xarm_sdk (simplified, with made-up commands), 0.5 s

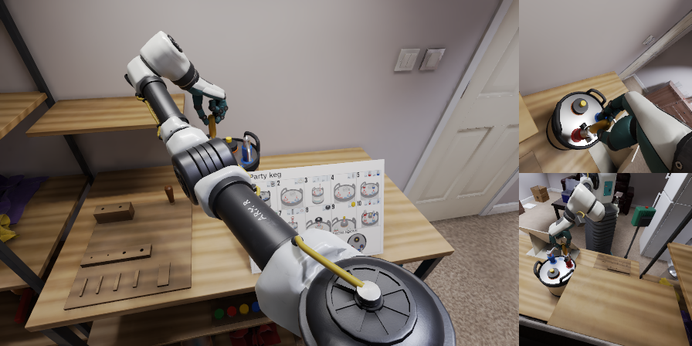R 544 -562 351, 0 0 -100, -31 -95 0, 14, tips 15 33 124, 24 61 125, 6 63 125, -10 43 56, -22 42 51. Base. Head -56 38. Camera 54 -77 699, 42 -65 -63, -83 -56 2
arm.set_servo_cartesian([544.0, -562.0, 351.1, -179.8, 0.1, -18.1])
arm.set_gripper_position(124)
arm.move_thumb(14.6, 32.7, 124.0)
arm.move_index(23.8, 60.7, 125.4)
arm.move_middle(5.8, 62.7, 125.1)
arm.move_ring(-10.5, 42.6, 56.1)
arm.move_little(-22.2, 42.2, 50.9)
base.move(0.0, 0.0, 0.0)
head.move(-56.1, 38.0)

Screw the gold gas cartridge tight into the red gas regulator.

arm.set_servo_cartesian([542.6, -561.1, 351.4, -179.7, 0.1, 9.0])
arm.set_gripper_position(188)
arm.move_thumb(14.6, 29.9, 124.3)
arm.move_index(24.3, 64.9, 125.5)
arm.move_middle(5.8, 66.9, 125.3)
arm.move_ring(-10.2, 42.4, 56.6)
arm.move_little(-21.8, 42.3, 50.7)
base.move(0.1, 0.0, 0.0)
